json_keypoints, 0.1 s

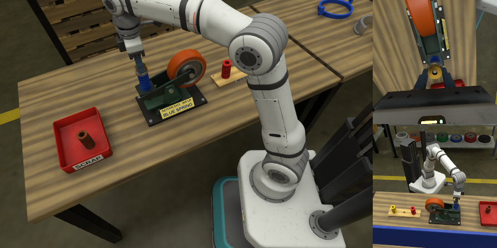R 521 -274 229, -1 0 -100, -34 94 0, 35. Base. Camera 320 321 741, 6 -57 -82, -100 -3 -6
{"arm": {"points": [521.6, -273.8, 349.1, 530.0, -300.2, 229.2, 511.5, -248.4, 229.1]}, "base": [0.0, 0.0, 0.000]}

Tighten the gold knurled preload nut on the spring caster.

{"arm": {"points": [519.9, -271.9, 349.0, 515.0, -295.7, 229.2, 524.4, -250.6, 228.8]}, "base": [0.2, 0.0, 0.000]}
